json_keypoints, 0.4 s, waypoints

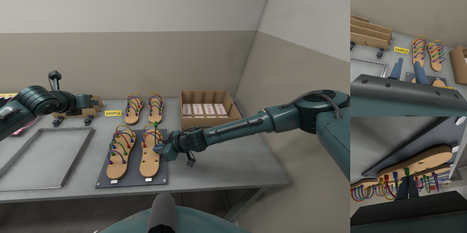R 458 47 66, 35 69 -63, -90 44 -1, 5. L 590 306 217, 80 -7 -60, -5 -100 5, 31. Base. Camera 112 -6 541, 75 -5 -66, -7 -100 0
{"right": {"points": [415.8, -35.6, 142.4, 468.6, 41.8, 66.4, 446.6, 52.7, 66.2]}, "left": {"points": [494.0, 314.4, 289.1, 588.4, 280.8, 218.5, 590.9, 331.2, 215.9]}, "base": [0.0, 0.0, 0.000]}

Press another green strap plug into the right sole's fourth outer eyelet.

{"right": {"points": [416.7, -37.5, 124.5, 466.6, 38.3, 45.3, 448.6, 47.3, 45.2]}, "left": {"points": [495.0, 314.8, 288.2, 589.3, 281.1, 217.4, 591.8, 331.5, 214.8]}, "base": [0.1, 0.2, 0.000]}
